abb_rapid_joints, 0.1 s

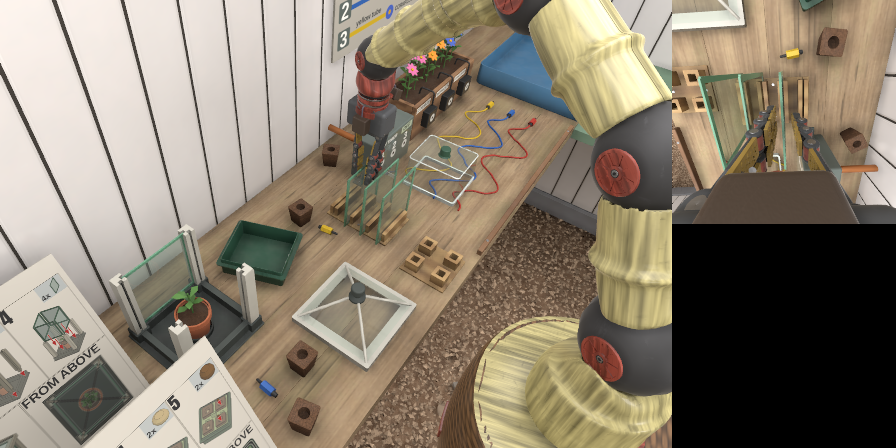R joints 41 24 29 79 1 47 -117, 533 -420 135, 0 0 -100, 97 -25 0, 23. Torso joints 256. Camera 290 434 879, 23 -65 -72, -92 -38 5
MoveAbsJ [41.3,24.4,29.1,78.6,1.0,46.7,-117.3], vmax, fine, tool0;
g_MoveTo 23.0;
Set_torso [256.4];

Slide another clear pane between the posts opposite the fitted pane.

MoveAbsJ [41.3,24.5,29.4,78.8,1.0,45.9,-117.3], vmax, fine, tool0;
g_MoveTo 0.0;
